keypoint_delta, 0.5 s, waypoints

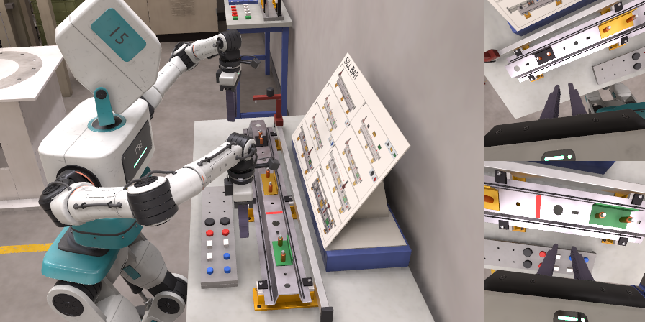R -20 883 1017, 1 100 0, 5 -1 -100, 34. L -54 769 1452, 0 100 0, -17 0 -98, 22. Base. Camera 982, -2 55 84, 100 3 0

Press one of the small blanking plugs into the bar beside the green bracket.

R448546560499500502499501502 L500500500 B500500500
